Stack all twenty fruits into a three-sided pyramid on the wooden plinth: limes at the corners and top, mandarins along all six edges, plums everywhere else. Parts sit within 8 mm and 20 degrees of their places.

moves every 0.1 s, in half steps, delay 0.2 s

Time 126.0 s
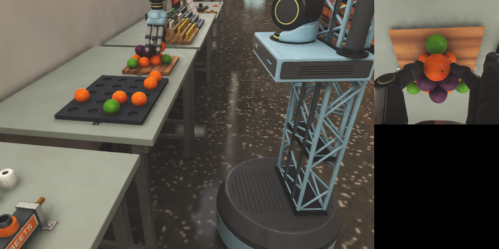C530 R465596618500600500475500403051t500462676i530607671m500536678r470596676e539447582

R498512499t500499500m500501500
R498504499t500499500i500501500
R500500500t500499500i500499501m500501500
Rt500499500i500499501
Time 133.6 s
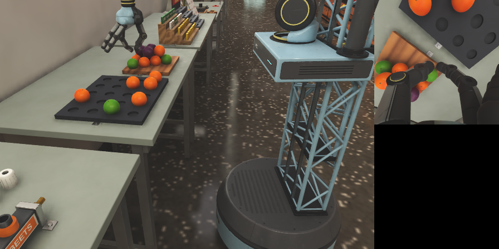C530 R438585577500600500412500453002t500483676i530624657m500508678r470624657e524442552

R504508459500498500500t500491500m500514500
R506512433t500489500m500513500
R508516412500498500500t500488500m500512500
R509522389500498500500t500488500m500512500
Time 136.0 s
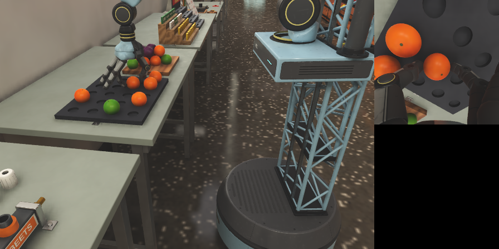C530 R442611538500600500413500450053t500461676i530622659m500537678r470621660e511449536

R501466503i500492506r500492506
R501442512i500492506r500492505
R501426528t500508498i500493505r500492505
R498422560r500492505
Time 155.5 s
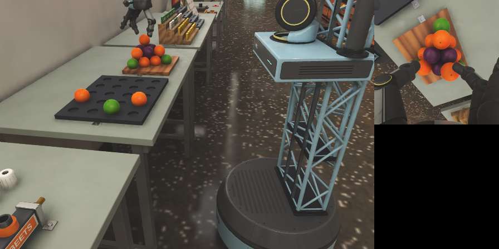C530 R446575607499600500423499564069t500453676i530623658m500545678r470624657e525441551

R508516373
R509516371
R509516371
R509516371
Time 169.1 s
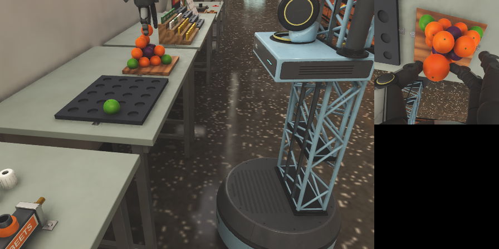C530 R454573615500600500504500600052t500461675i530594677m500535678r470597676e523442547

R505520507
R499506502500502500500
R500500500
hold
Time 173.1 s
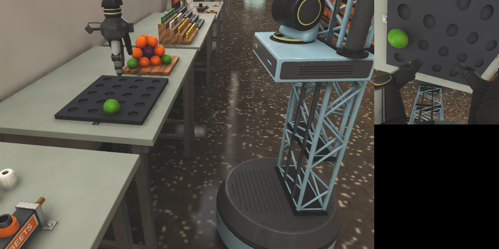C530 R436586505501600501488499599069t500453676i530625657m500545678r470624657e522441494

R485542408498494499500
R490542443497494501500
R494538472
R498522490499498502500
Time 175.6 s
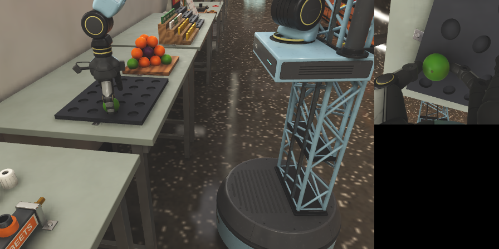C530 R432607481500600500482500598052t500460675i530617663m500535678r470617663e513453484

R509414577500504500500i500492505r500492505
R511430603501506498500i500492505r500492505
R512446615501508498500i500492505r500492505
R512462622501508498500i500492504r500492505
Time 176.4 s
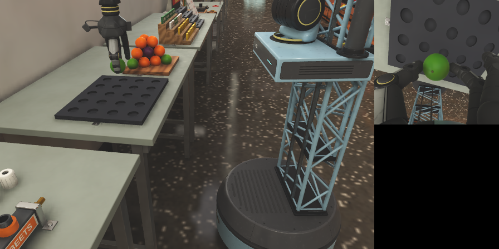C530 R436581518499600500490500599051t500461675i530598675m500535678r470598675e524438504

R512474626500510500500
R514474627500510500500
R514476627501510498500
R512474626501510498500
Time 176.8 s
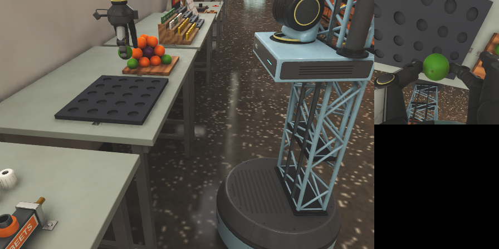C530 R439576544500600500496500600051t500460675i530596676m500535678r470596676e525436514

R512474626502510501500
R514474627502510501500
R515476626500510500500
R514476627500510500500
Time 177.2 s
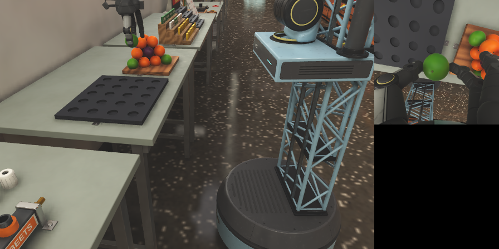C530 R442571570500600500503500600051t500460675i530596676m500535678r470596676e525436525

R514476627500508500500
R513476625502508501500
R512480622502508501500
R514488611502508501500
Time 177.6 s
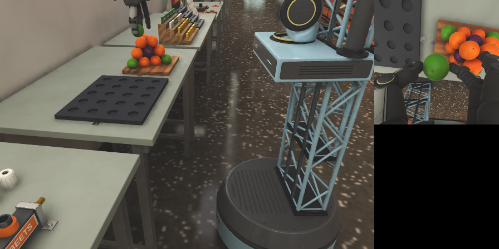C530 R444567593500600500509500600051t500460675i530596676m500535678r470596676e523438533

R512496597500508500500
R507506567501506498500
R503514542502504501500
R502510517502502501500
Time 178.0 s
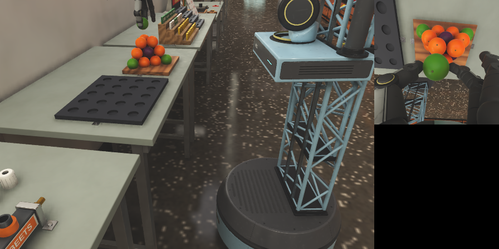C530 R447564618500600499516501599051t500460675i530596676m500535678r470596676e520444546

R503504504
hold
hold
R500498500
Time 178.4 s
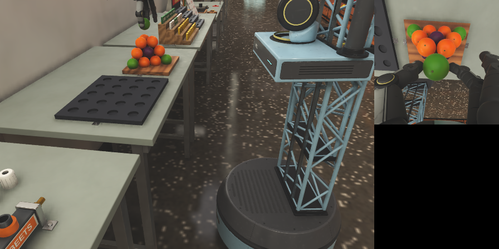C530 R447566622500600500517500599051t500460675i530596676m500535678r470596676e519445547

hold
R500496500
hold
hold
hold
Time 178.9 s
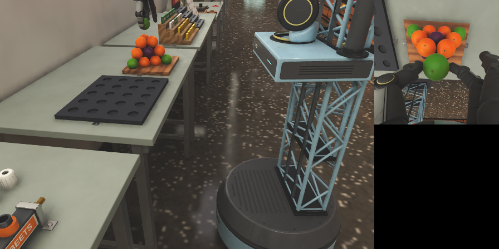C530 R447566622500600500517500599051t500460675i530596676m500535678r470596676e519445547

R500516500
R501532498
R501544498
R500542500t500506499i500499500m500491498r500499500
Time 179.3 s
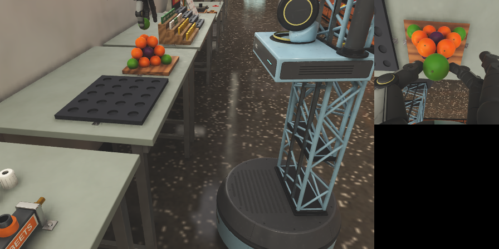C530 R447568622500600500517500599051t500460675i530596676m500535678r470596676e518446548

R502532501t500502500m500497500
R502518501t500499500i500501500m500501500r500501500
R500506500i500501500r500501500
Rt500499500
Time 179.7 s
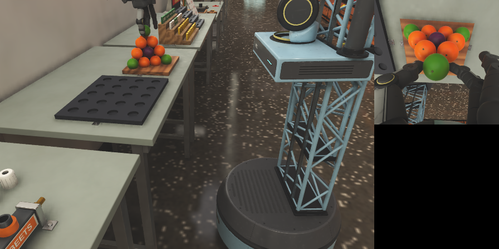C530 R447575621500600500517500599052t500460676i530595676m500535678r470595676e516448549

R500500500t500499500m500500499
Rt500497500m500503500
R502496501t500493500i500509495m500509500r500509495
R500484500t500492500i500517490r500517490
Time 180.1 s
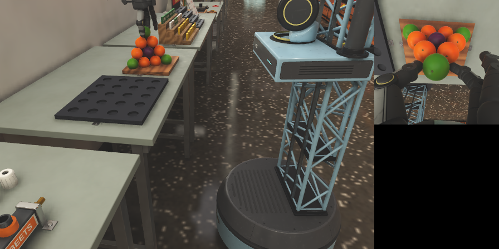C530 R447576622500600500517500599056t500458676i530596676m500537678r470596676e516448549

R500466500t500495500i500517490m500505500r500519488
R501442498t500499500i500516489r500518488
R502424496t500499500i500512491m500502500
R505406487t500496500i500510492m500505500r500508494
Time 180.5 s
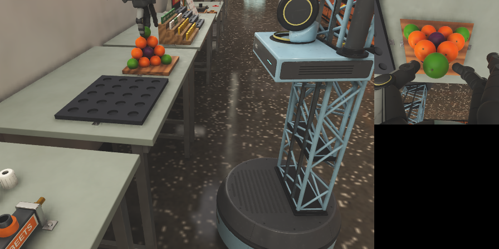C530 R447572622500600500517500599070t500452676i530612667m500545678r470613666e518446548

R510396472t500492500m500509500
R526410442t500490500m500511500r500502498
R539438414t500489500m500511500
R546468395i500501499r500502498
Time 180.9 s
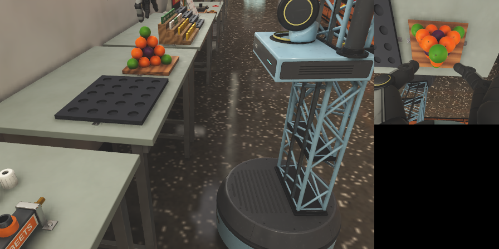C530 R448555619500600500517500599077t500449676i530623658m500549678r470623659e524439544

R548486392r500503497
R543498403t500497500
R535500417
R526502439
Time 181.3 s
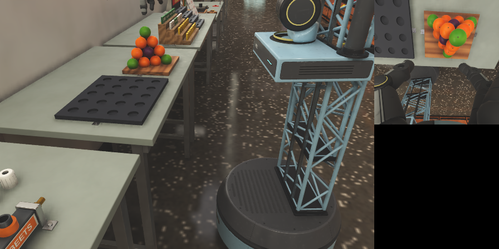C530 R457546599499600501517499599097t500439676i530624657m500560678r470622659e539428532

R520500458
R509500478
R502500492
hold
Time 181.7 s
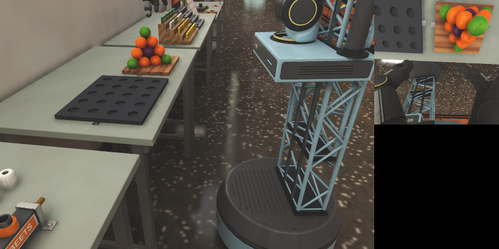C530 R464546585500600501517499599099t500437676i530625657m500560678r470622659e548423526

hold
hold
hold
hold
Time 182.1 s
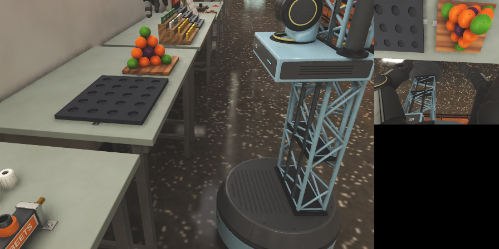C530 R464546585500600500517500599099t500437676i530625657m500560678r470622659e548423526

hold
hold
hold
hold
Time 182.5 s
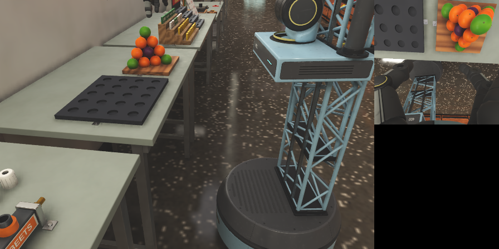C530 R464546585500600500517500599099t500437676i530625657m500560678r470622659e548423526

hold
hold
hold
hold
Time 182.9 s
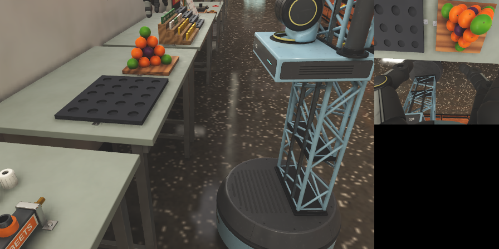C530 R464546585500600500517500599099t500437676i530625657m500560678r470622659e548423526

done
